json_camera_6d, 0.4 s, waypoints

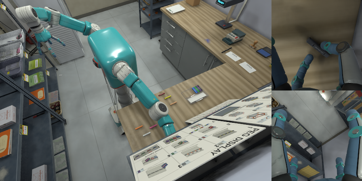R -521 -260 862, 8 56 83, 48 70 -52, 126, tips 0 -73 123, 72 0 123, 0 72 123, -72 0 123. L 246 484 859, 10 58 81, 89 31 -33, 25, tips 0 19 123, 96 0 108, 0 -19 123, -91 0 113. Base. Camera 1027, -8 -56 -83
{"right": {"position": [-0.521, -0.260, 0.862], "rotation": [0.873, -0.441, 0.207, 0.480, 0.705, -0.523], "gripper": 0.126, "thumb": [0.000, -0.073, 0.123], "index": [0.072, 0.000, 0.123], "middle": [0.000, 0.072, 0.123], "ring": [-0.072, 0.000, 0.123]}, "left": {"position": [0.246, 0.484, 0.859], "rotation": [0.442, -0.750, 0.492, 0.892, 0.309, -0.330], "gripper": 0.025, "thumb": [0.000, 0.019, 0.123], "index": [0.096, 0.000, 0.108], "middle": [0.000, -0.019, 0.123], "ring": [-0.091, 0.000, 0.113]}, "base": [0.000, 0.000, 0.000]}

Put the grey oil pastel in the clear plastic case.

{"right": {"position": [-0.520, -0.260, 0.862], "rotation": [0.873, -0.441, 0.208, 0.480, 0.705, -0.522], "gripper": 0.126, "thumb": [0.000, -0.073, 0.123], "index": [0.072, 0.000, 0.123], "middle": [0.000, 0.072, 0.123], "ring": [-0.072, 0.000, 0.123]}, "left": {"position": [0.248, 0.493, 0.868], "rotation": [0.438, -0.751, 0.494, 0.893, 0.303, -0.331], "gripper": 0.016, "thumb": [0.000, 0.014, 0.123], "index": [0.095, 0.000, 0.109], "middle": [0.000, -0.015, 0.123], "ring": [-0.097, 0.000, 0.108]}, "base": [0.000, 0.000, 0.000]}
